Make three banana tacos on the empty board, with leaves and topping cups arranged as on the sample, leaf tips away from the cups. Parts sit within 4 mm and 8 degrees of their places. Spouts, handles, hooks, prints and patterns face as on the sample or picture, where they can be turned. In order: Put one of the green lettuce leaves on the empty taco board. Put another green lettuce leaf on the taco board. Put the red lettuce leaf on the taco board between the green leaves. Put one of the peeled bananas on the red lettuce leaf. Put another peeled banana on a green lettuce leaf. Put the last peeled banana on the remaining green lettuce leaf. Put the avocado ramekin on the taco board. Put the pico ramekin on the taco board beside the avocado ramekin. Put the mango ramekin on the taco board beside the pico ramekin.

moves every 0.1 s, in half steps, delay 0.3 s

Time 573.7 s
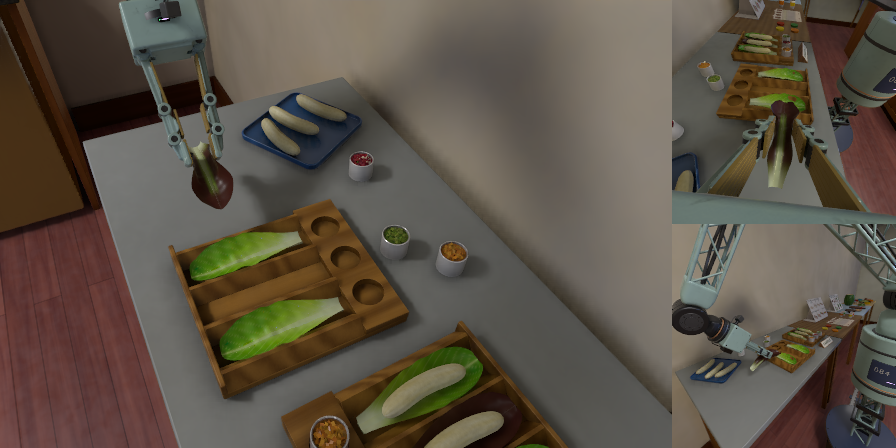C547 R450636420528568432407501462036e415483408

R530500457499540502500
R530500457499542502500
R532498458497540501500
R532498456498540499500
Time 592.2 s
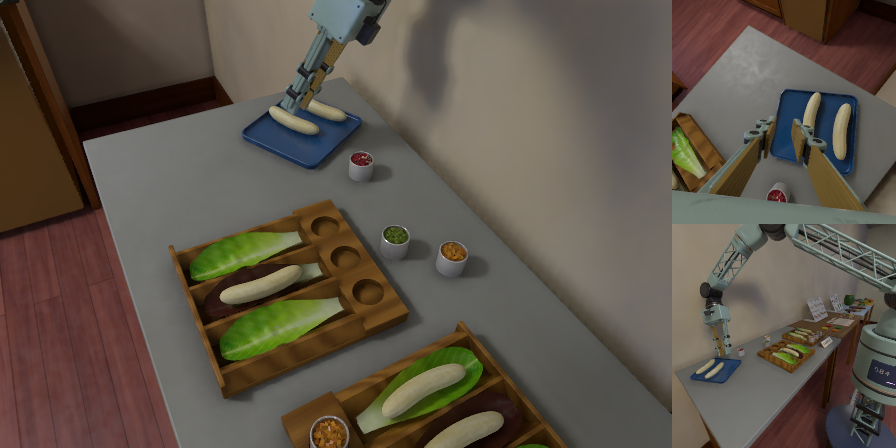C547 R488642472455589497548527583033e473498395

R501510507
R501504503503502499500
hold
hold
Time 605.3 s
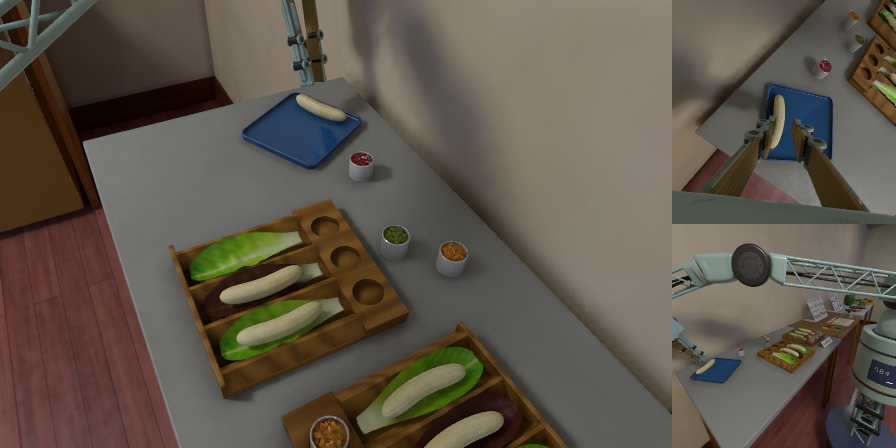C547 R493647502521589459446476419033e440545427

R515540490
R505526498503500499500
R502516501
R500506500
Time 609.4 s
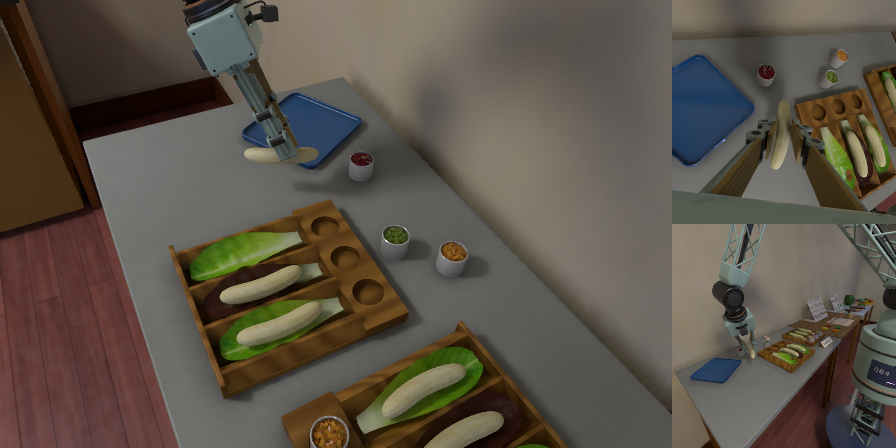C547 R483642433543589483507478403028e429464391

R478502405496476500500
R479506412495478502500
R482510418495480502500
R487516434496484500500
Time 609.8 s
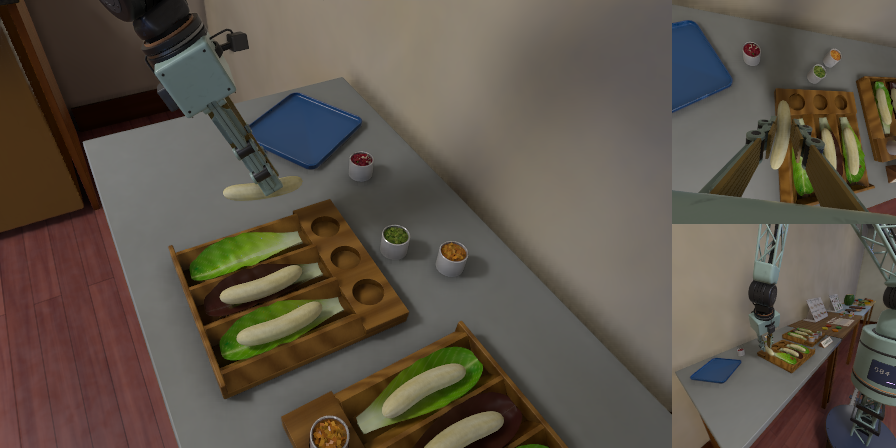C547 R477641410546589493528478407028e427454381

R490522451497490501500
R494520472497494501500
R499516486
R497510496
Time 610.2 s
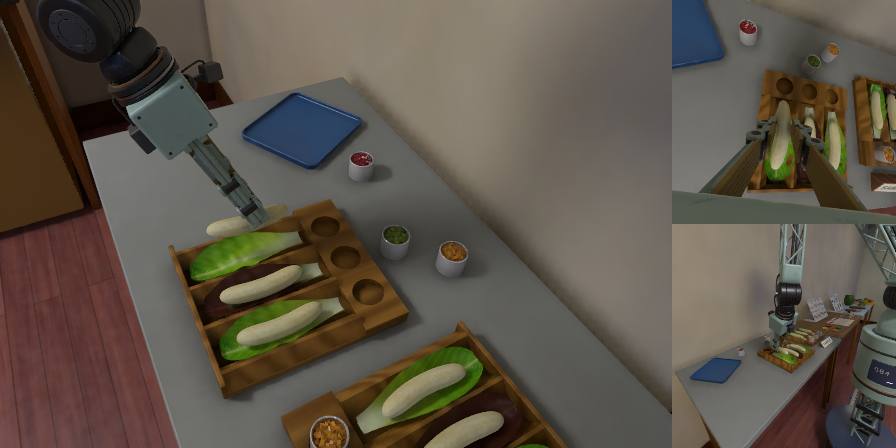C547 R473643394546589500543477412028e428451378

hold
R500500500497502501500
hold
R500500500
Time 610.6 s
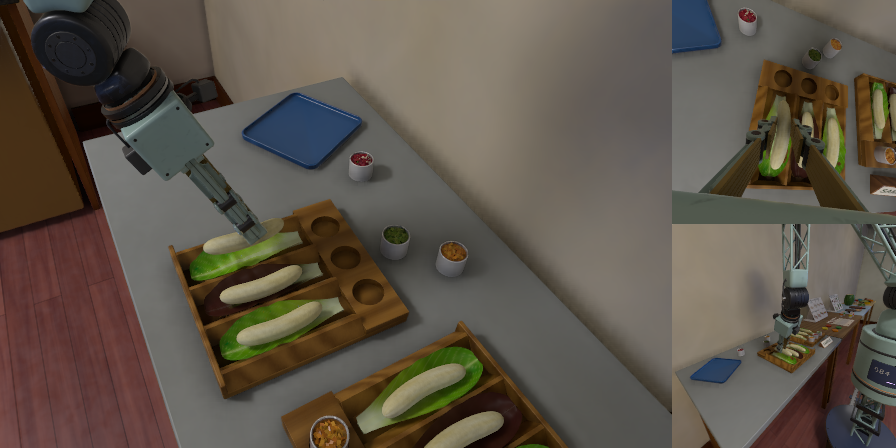C547 R472647390546589500545477414028e429454380

hold
R500504500
R500510500
R500522500
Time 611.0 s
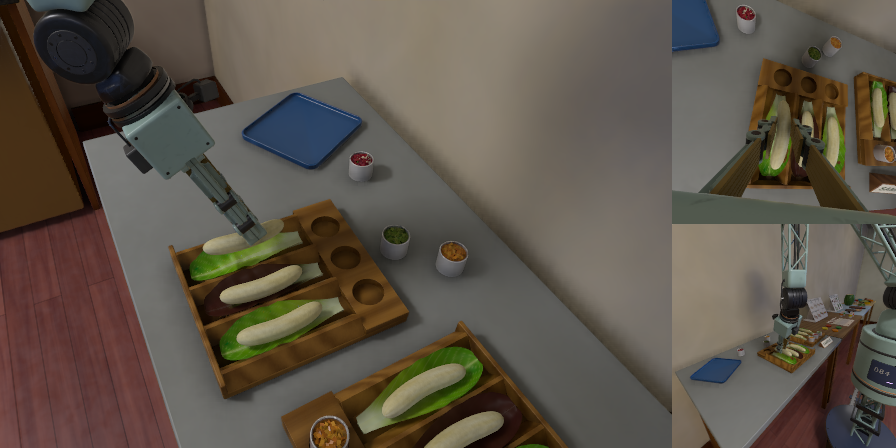C547 R472647390546589499545476414028e429454380

R497534501500498500500
R497536501
R497528501
R500514500
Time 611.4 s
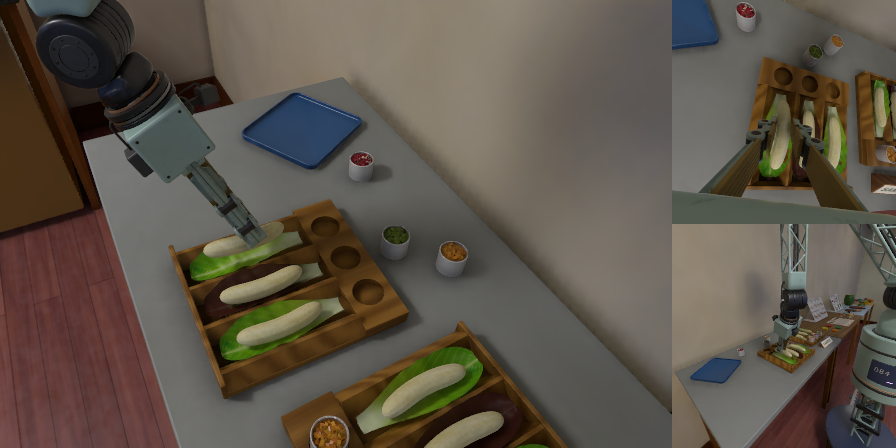C547 R472649390546589499544476414028e430456382

R500508500
hold
hold
hold
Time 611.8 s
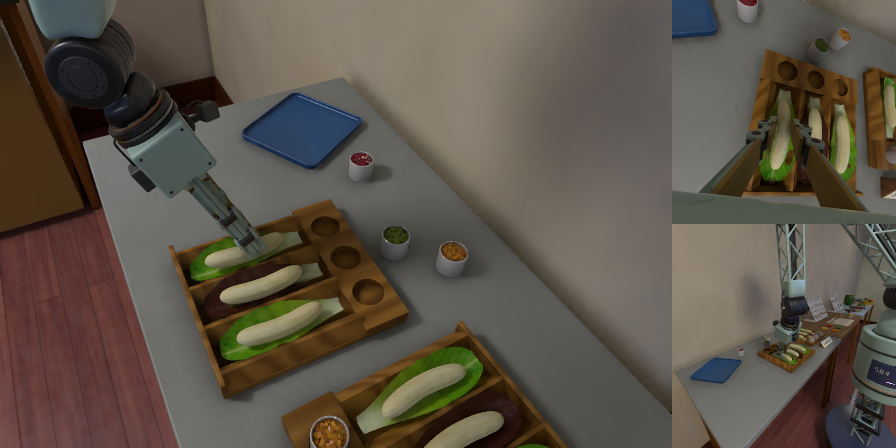C547 R471655390546589499545476414028e431462388

R500500500500500500505
hold
hold
hold
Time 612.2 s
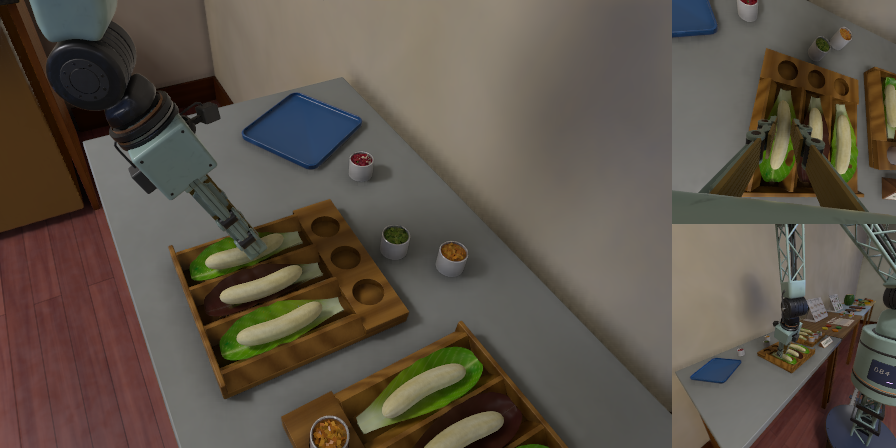C547 R471656390546589499545476414028e431462388

hold
R500492500
R500482500
R500464500
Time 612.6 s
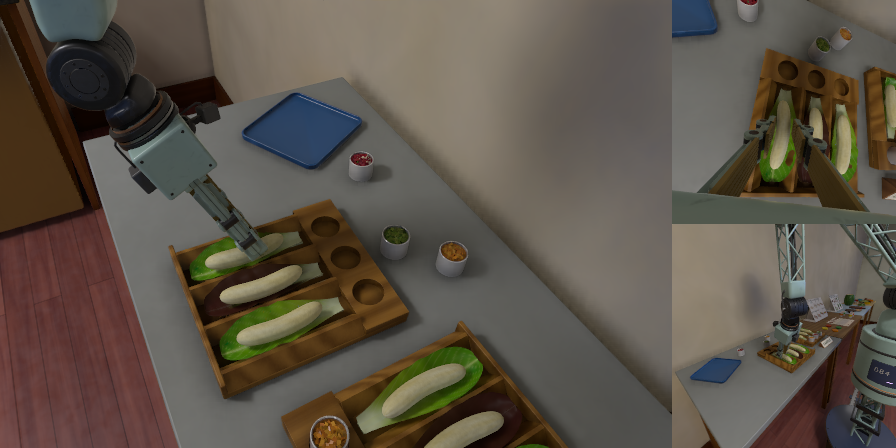C547 R471656390546589499545476414033e431462388

R500446500
R500444500
R500456500
R502474501
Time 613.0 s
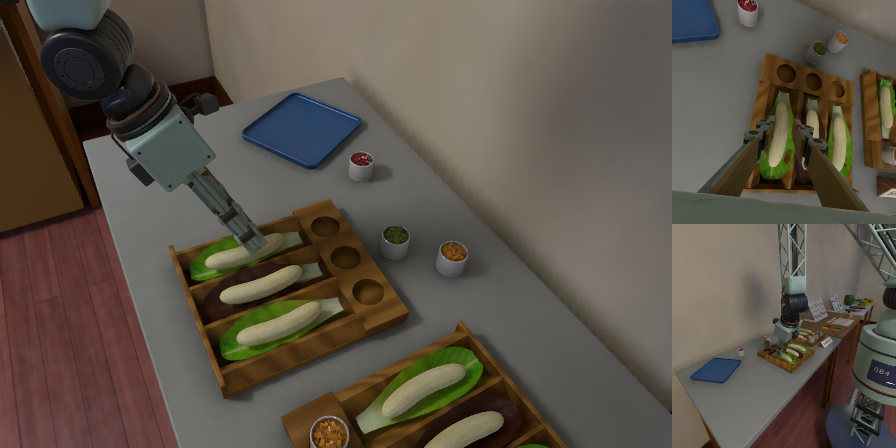C547 R471651390546589500545476414033e430459385

R501486498
R500494500
hold
hold
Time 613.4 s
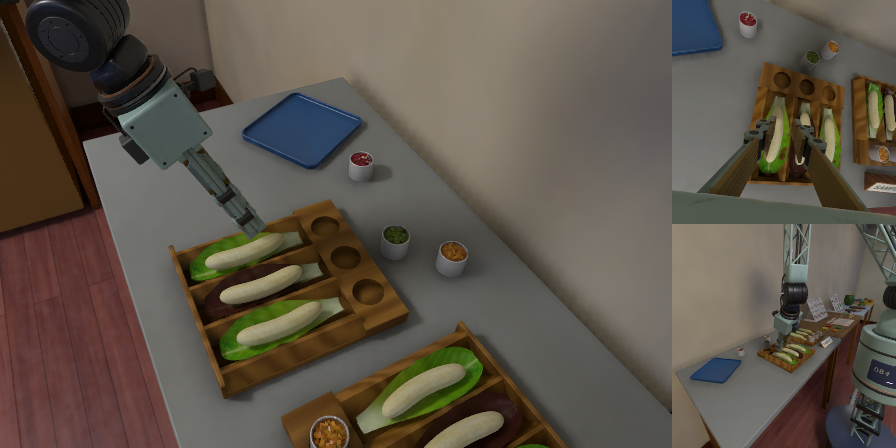C547 R471642390546589500545476414033e428450376

hold
R509494500504502497532
R524488502508502498500
R554488504514504494500
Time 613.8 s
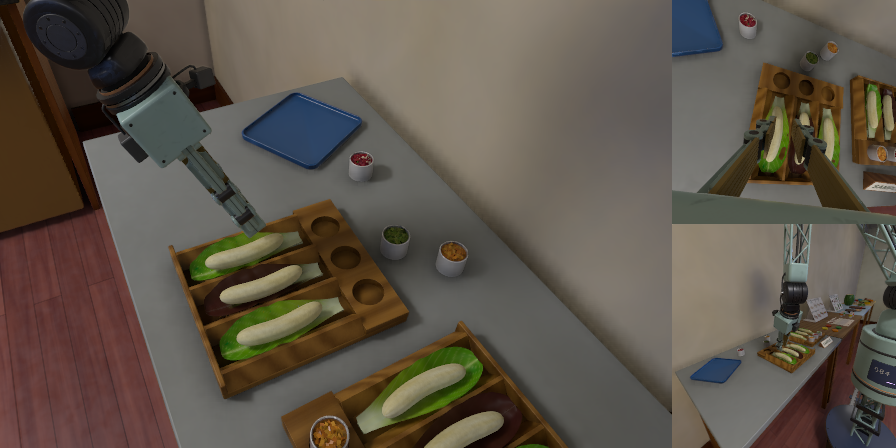C547 R471642390546589499545476414033e427450376

R582492508519506490500
R597498509523506487500
R601498511525506484500
R601498511523506483500
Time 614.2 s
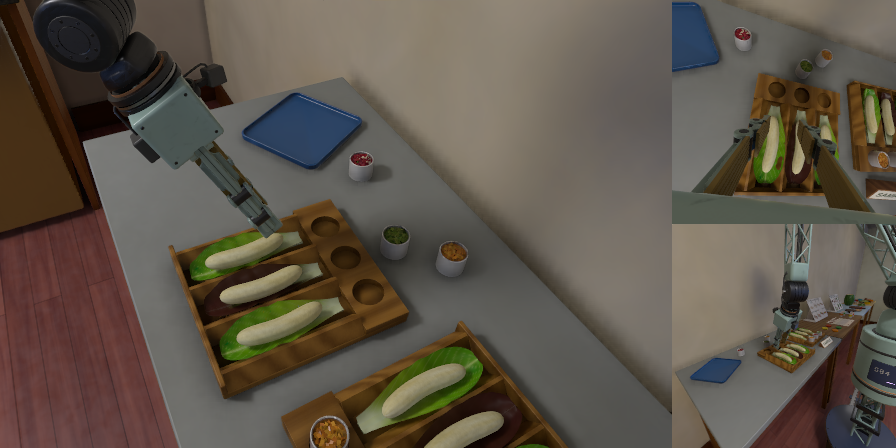C547 R479640391549587504543481412063e431449374

R601500511523506483500
R600504508522504480500
R597506509522504480500
R578512510517504482500
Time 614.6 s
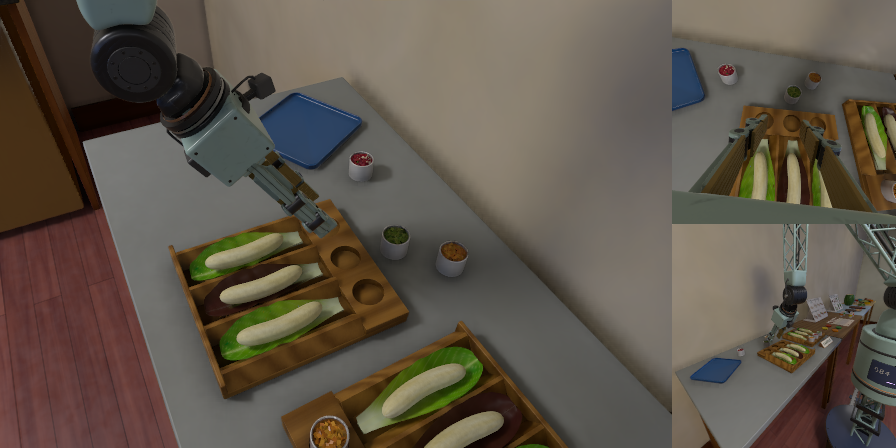C547 R499640393557581515537491408065e445453372

R559512504512502486500
R535510503508500489500
R520508501
R506504501
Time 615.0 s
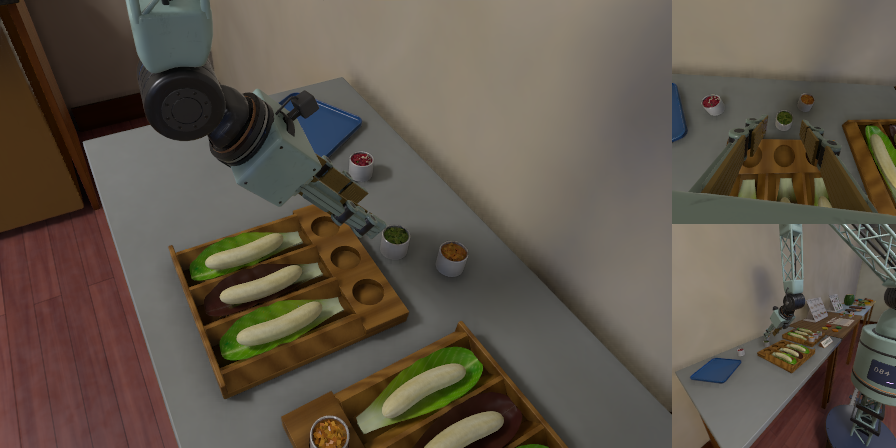C547 R517641395565572522534499406065e459461373

R502500501
hold
hold
R505508503
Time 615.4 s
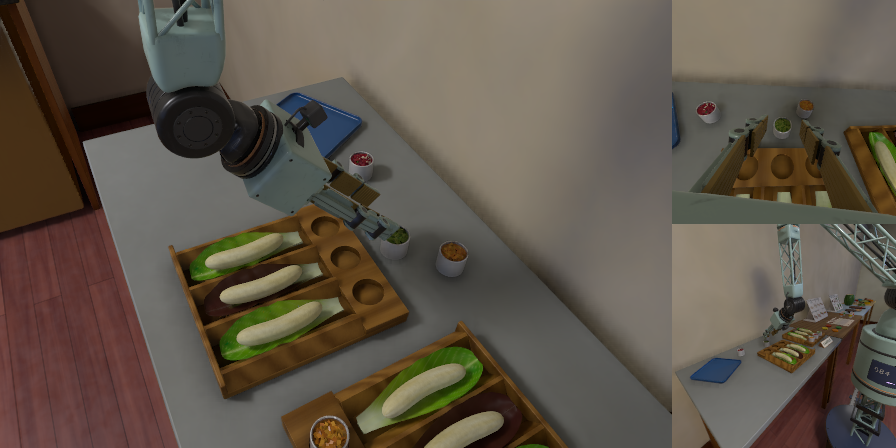C547 R521642395568569525534500406065e464466375

R513516505
R528530511
R538540514
R540548514
R536550513
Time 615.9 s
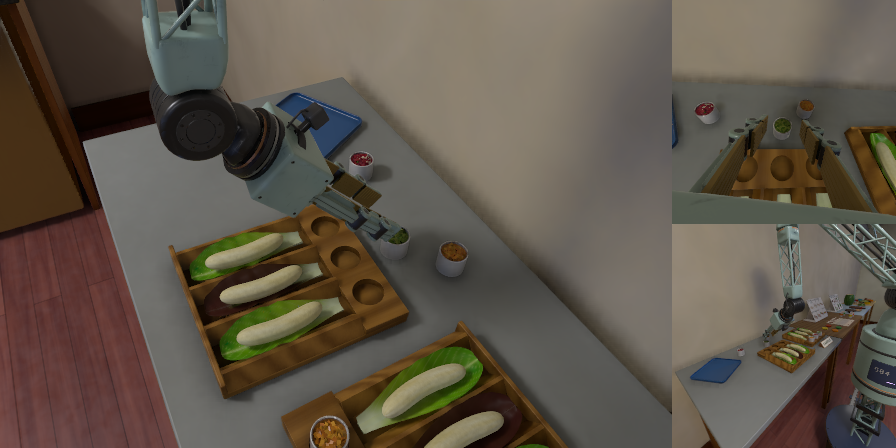C547 R522644395568569524534500406066e465467375

R523544508501500498500
R513536505
R504522502
R502512501
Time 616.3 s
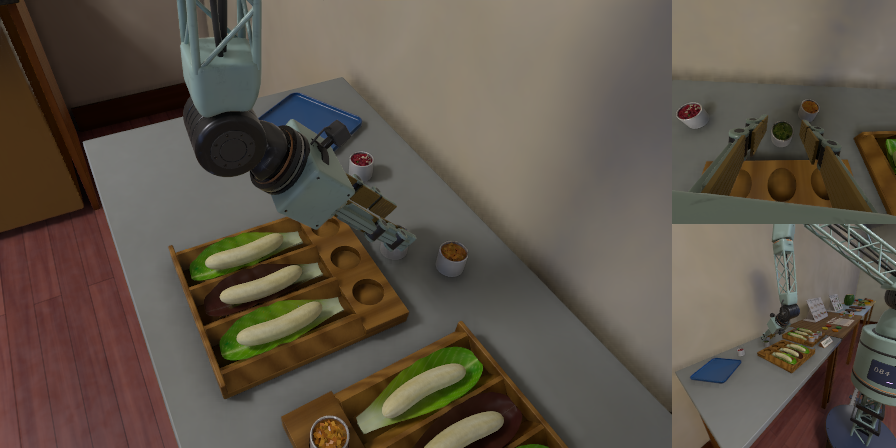C547 R530653398568569524534500406065e473476378

hold
hold
hold
R500500500500500500480
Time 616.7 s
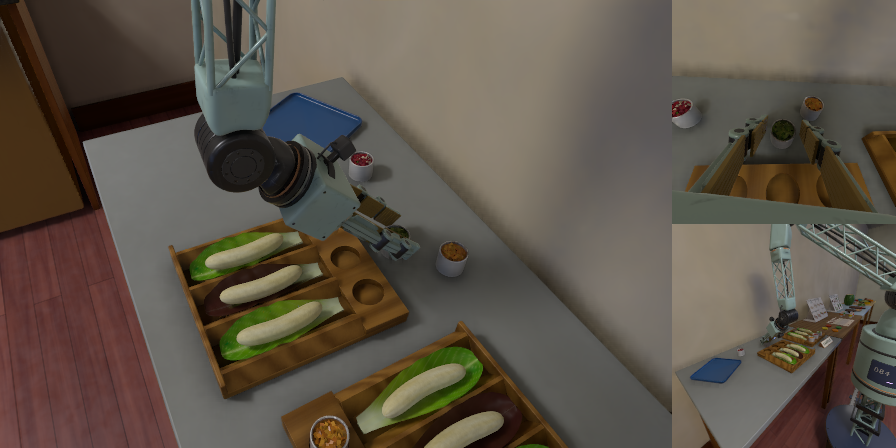C547 R532658399569568524533500406065e476482381

hold
hold
hold
hold
hold
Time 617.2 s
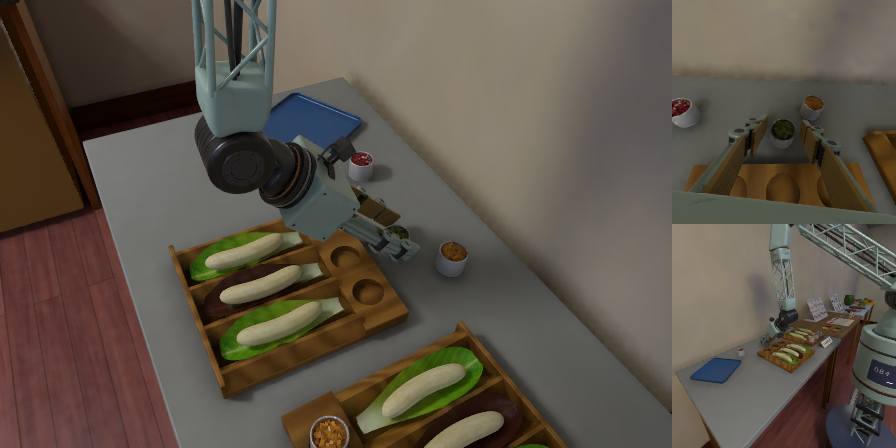C547 R532659399569568524534500406065e476483381

R500498500
R500486500
R500470500
R496442500
R486420501
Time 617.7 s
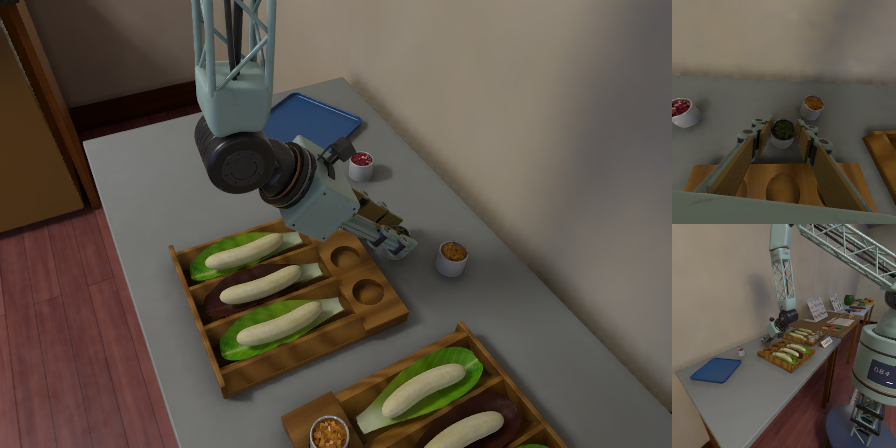C547 R532659399569568524534500406047e476483381

R462420507
R437438512
R419466520
R410486520
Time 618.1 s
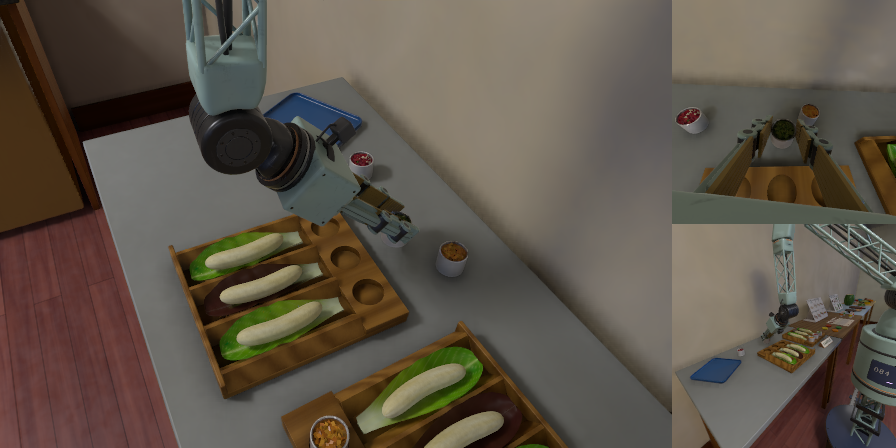C547 R531648399569568525534500406047e471472376

R408508524500500500500
R413524519
R438534514
R464538508
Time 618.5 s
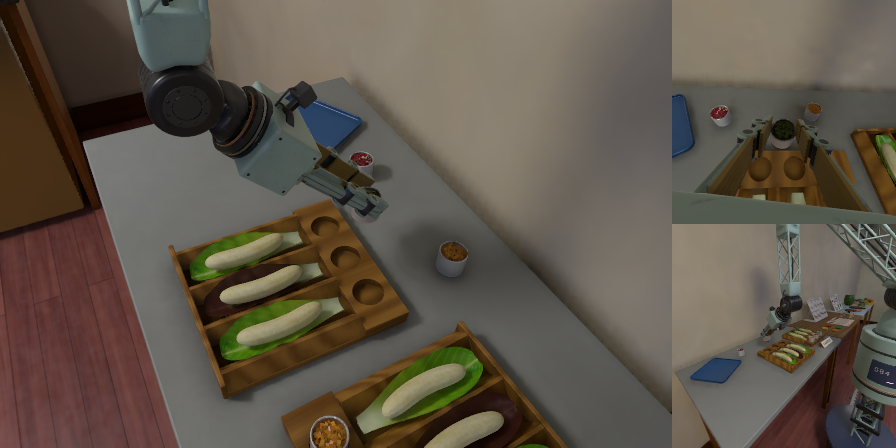C547 R516639402569568525534500406047e455463378

R486532504
R495520502
hold
R500502500
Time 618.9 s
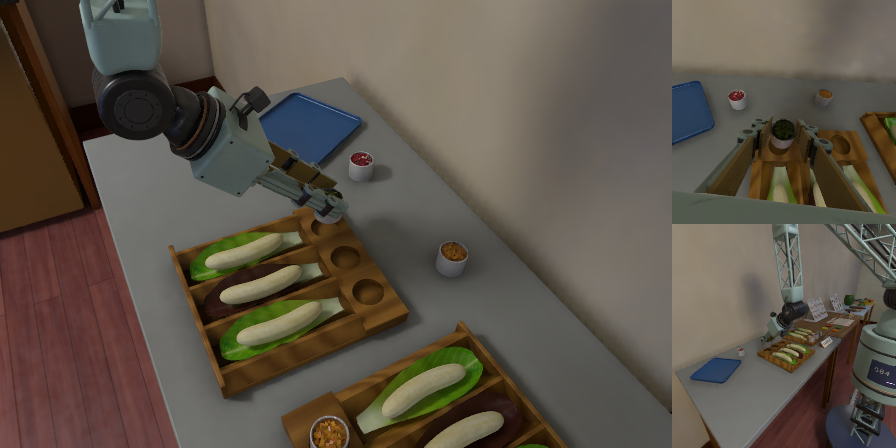C547 R502645405569568525534500406047e446469389

hold
hold
R500506500
R500512500
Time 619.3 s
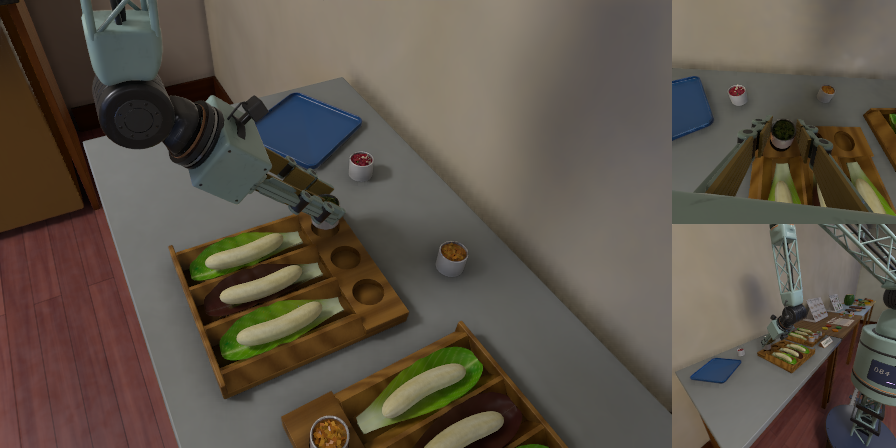C547 R501648405569568525534500406047e446472391

R501522503
R501530503
R502530501
R500522500500498500500
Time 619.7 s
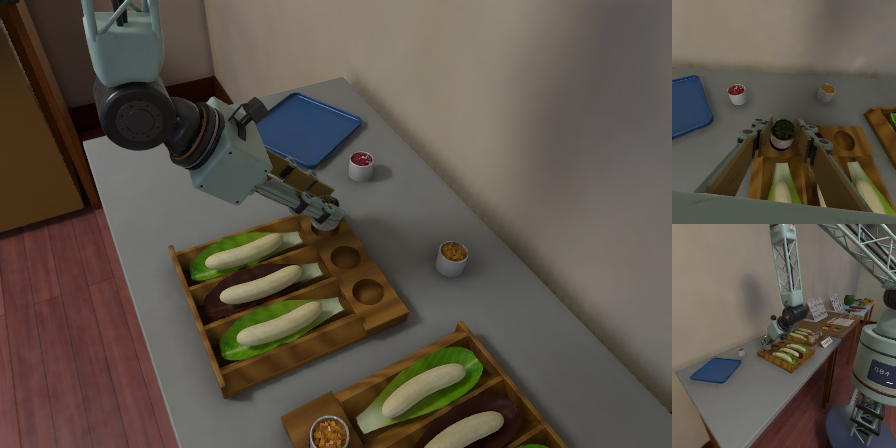C547 R501649405568569525534500406047e447473391

R500512500
hold
R500504500
hold
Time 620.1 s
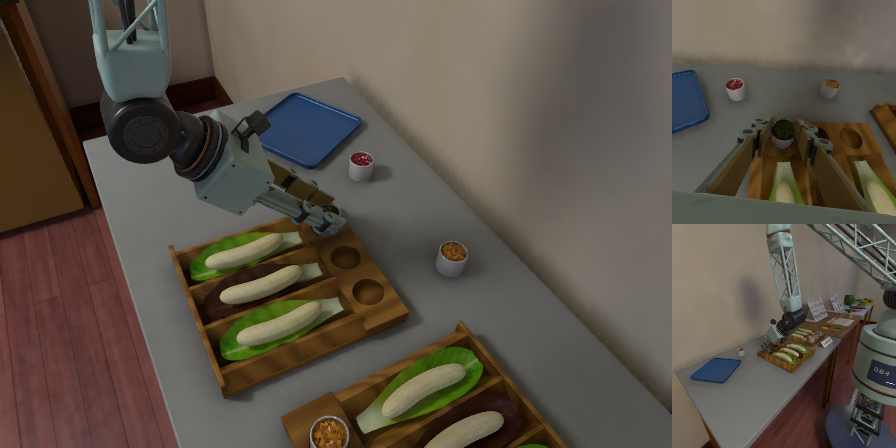C547 R502654406568569525534500406047e448479395

R500500500
hold
hold
hold
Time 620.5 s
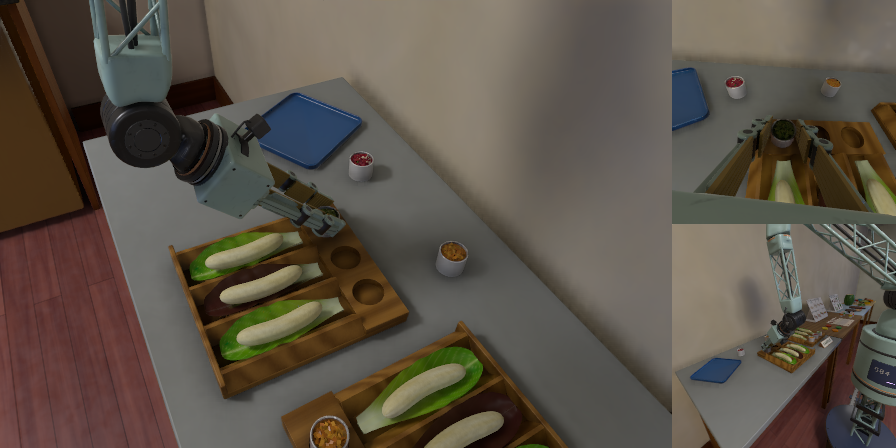C547 R502655406568569525535500406047e449480396

R500500500500500500510
hold
hold
hold
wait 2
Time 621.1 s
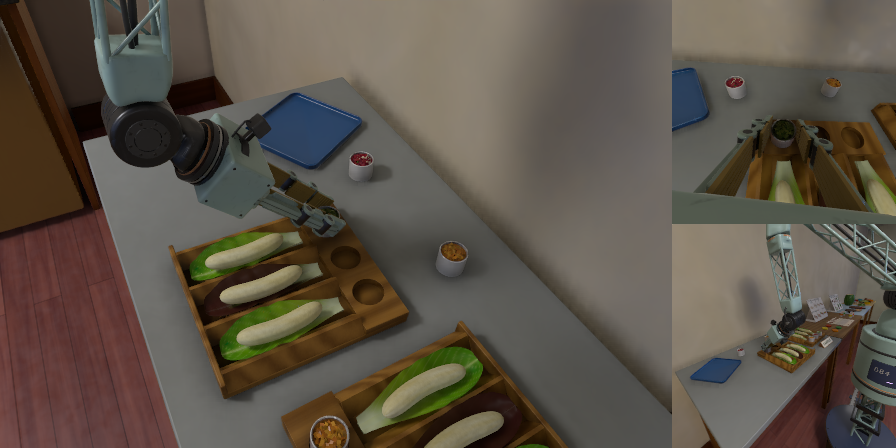C547 R502655406568569525534500406051e449480395

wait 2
R500484500503500499500
R501464503504500497500
R503436520506498497500
R509422543506494497500
R514436576504488497500
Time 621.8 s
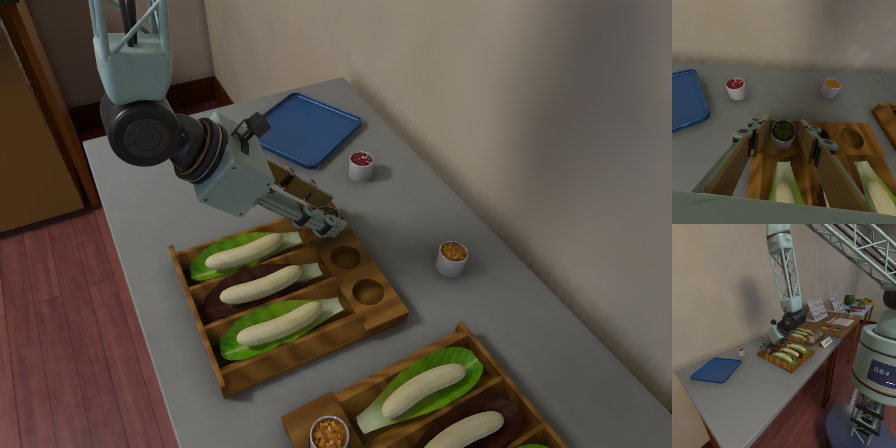C547 R502653406568568526535501406057e449479395

R520464599501484498500
R522492616498480499500
R521502613496480500500
R516508593498482499500
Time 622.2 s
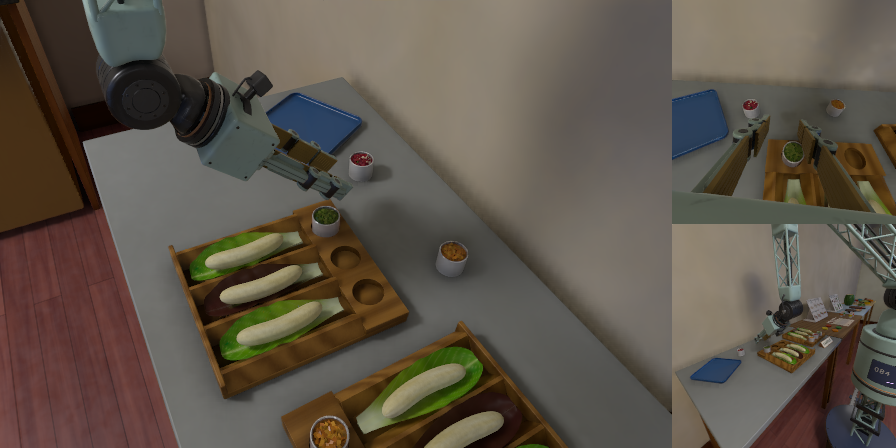C547 R504640417568566532540503408057e445467387

R513514568500486500500
R506512540502490501500
R503508520
R501504507
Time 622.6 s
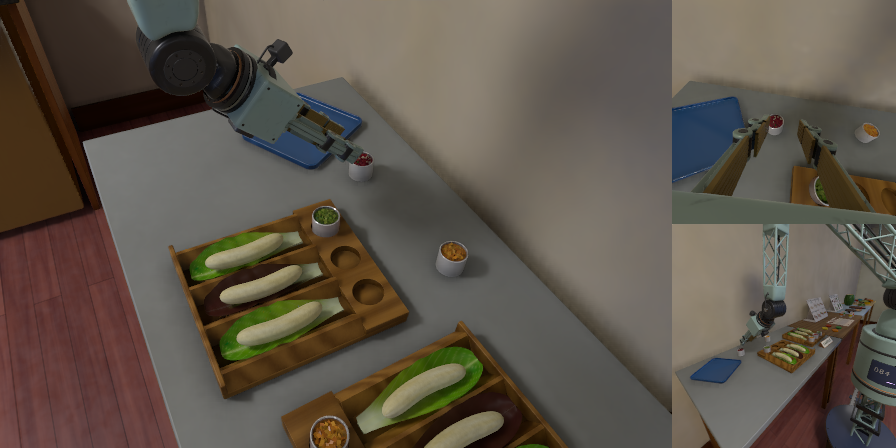C547 R508641438565567537550499413057e444467387

hold
hold
hold
R505508503500500500509
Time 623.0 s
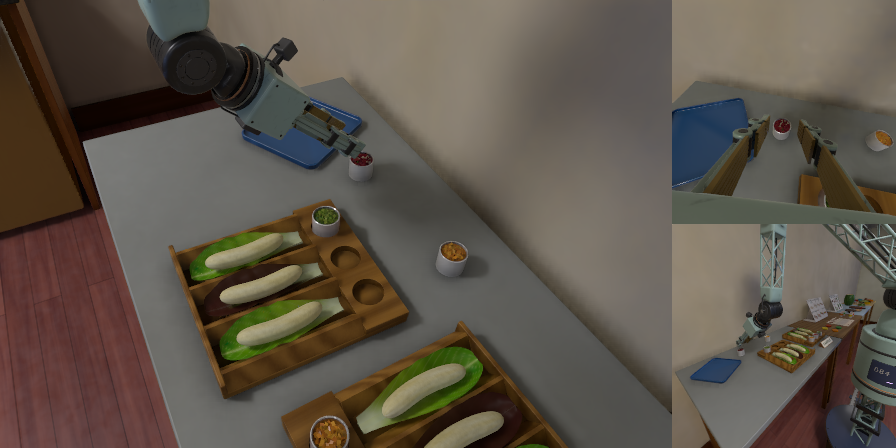C547 R509642442563567539552500415057e446470389

R514516508
R526530516
R533542522
R535550523501498498500
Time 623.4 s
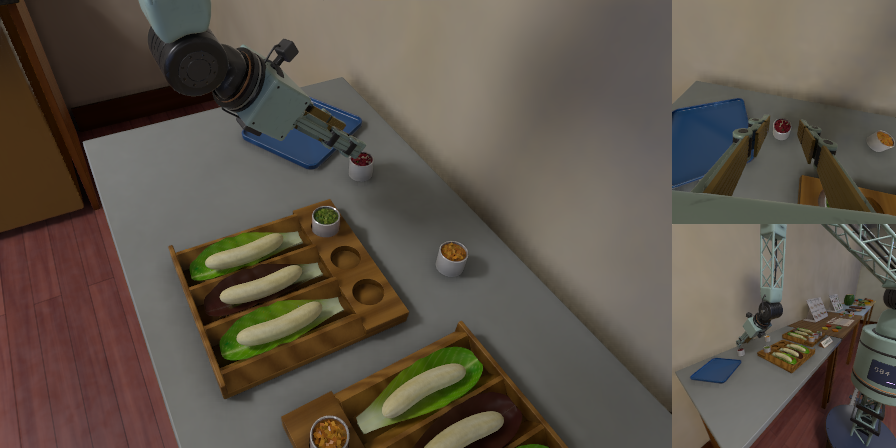C547 R509643442563567539553500415058e446470389

R532552521
R521544516
R511536508
R505524503
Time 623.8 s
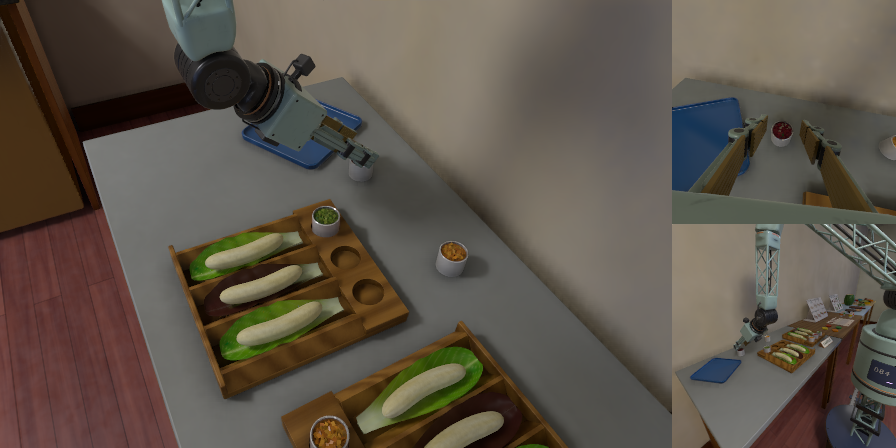C547 R516652446564567539553500415066e451478393

R502512501
R500504500
hold
hold
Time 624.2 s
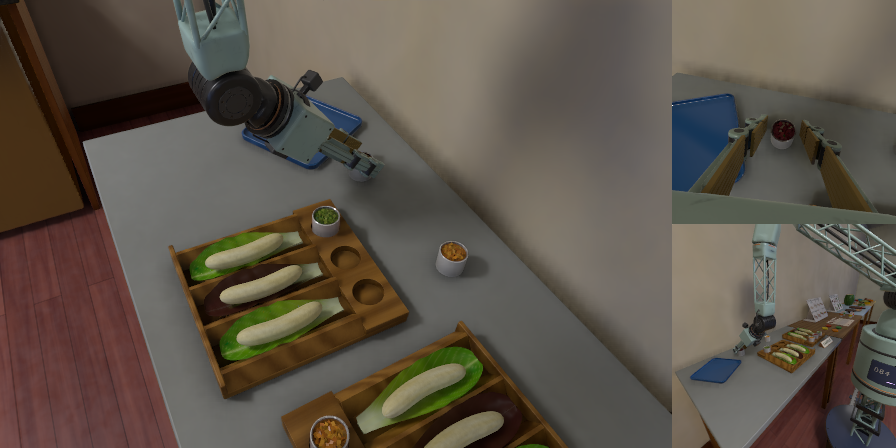C547 R519659448564566540553500415066e455486397

hold
R500500500500500500480
hold
hold
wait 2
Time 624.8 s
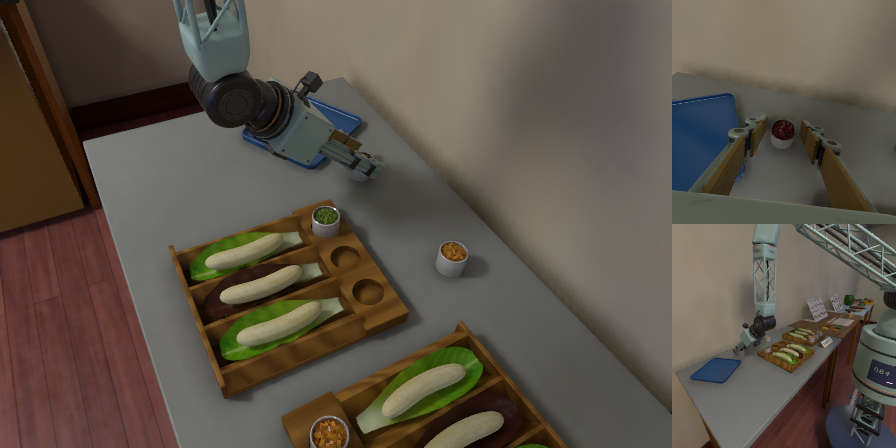C547 R519659448563566540553500415066e456486397

hold
R500492500
R500478500
R498452495500502500500
R499422486500506500500
